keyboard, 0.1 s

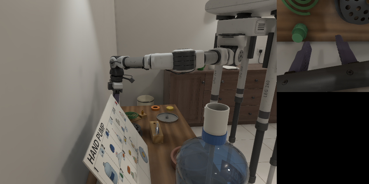R -134 363 936, -9 99 -4, 29 -1 -96, 48. Base. Camera 504, -1 31 95, 100 2 0

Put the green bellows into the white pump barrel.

> a10 f10 w17 e3
